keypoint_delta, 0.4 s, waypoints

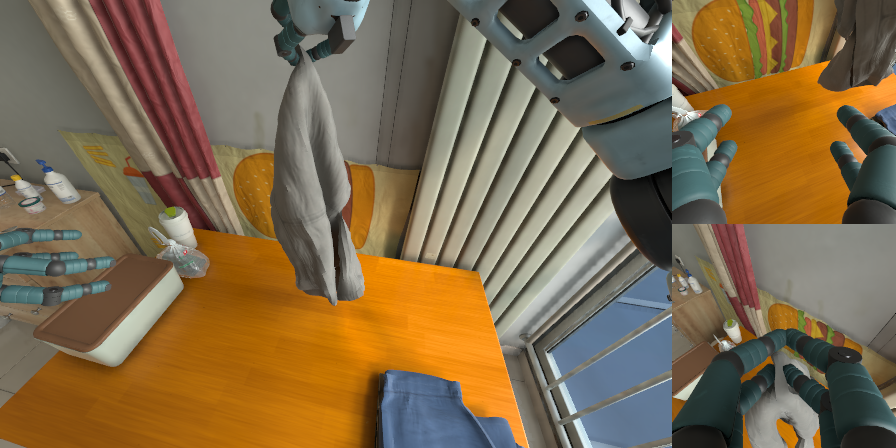R -48 29 419, -41 46 78, 89 0 46, 0, tips 19 -3 131, 19 6 132, -19 4 131, -19 -12 132. L -372 277 248, 44 57 69, 85 0 -53, 90, tips 19 53 131, 19 -53 131, -19 -53 131, -19 53 131. Base. Head 8 40. Camera 748, 0 64 77, 100 0 0

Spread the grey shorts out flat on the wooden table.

R500499500501501499501501499t500524485i500465474m500467476r500536477 L500500499504499499497499503t500500500i500501500m500501500r500500500 B500500500 E499500
